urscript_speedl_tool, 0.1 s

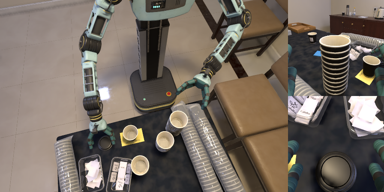R -227 880 169, 14 70 -70, -98 0 -19, 98, tips 19 -57 131, 19 57 131, -19 57 131, -19 -57 131. L 206 694 330, -57 4 -82, -82 0 57, 112, tips 19 66 131, 19 -66 131, -19 -66 131, -19 66 131. Camera 952, -1 90 44, 100 1 0

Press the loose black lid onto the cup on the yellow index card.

speedl(in_tool([-0.062, -0.005, 0.060, 0.00, 0.00, 0.00]), a=5) # right
rq_move(51) # right
set_thumb([0.000, 0.025, 0.000]) # right
set_index([0.000, -0.020, 0.000]) # right
set_middle([0.000, -0.019, 0.000]) # right
set_ring([0.000, 0.020, 0.000]) # right
speedl(in_tool([0.000, 0.000, 0.000, 0.00, 0.00, 0.00]), a=5) # left
rq_move(0) # left
set_thumb([0.000, 0.000, 0.000]) # left
set_index([0.000, 0.000, 0.000]) # left
set_middle([0.000, 0.000, 0.000]) # left
set_ring([0.000, 0.000, 0.000]) # left
